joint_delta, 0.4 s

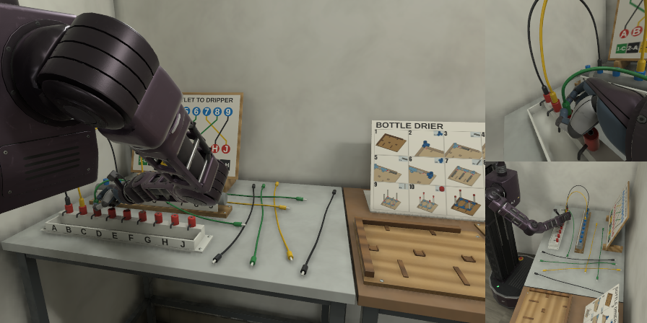R joints 50 -5 -92 66 110 -18 -1, 347 308 65, -56 60 -57, 67 73 11, 0, tips 17 30 89, 16 49 91, 6 38 52, -8 36 47, -18 35 43. Torso joints 713. Base. Camera -160 -460 420, 84 47 -27, 49 -87 -1

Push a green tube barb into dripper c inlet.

R498500501498501499497504t500497500i500503500m500500500r500499500l500500500 B500500500
